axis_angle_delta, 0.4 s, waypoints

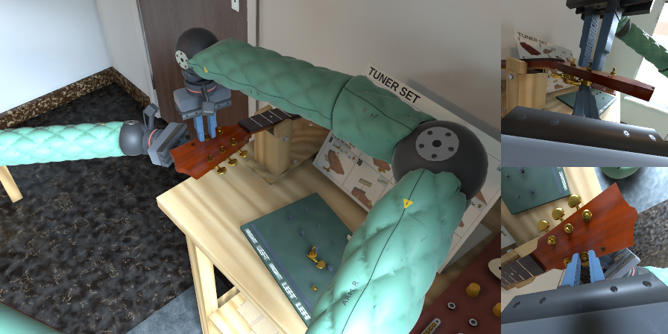R 730 160 1026, 0 0 -100, -81 59 0, 16. L 729 169 973, 7 -98 17, -100 -7 0, 0. Base. Camera 73 -295 1719, 62 33 -71, 46 -89 -1

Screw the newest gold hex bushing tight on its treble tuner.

right position: -0.1 0.0 0.0; rotation: 0.01 0.01 1.00 53.1
left position: 0.0 0.0 0.3; rotation: -1.00 -0.07 -0.02 0.9
base: 0.0 0.0 0.0
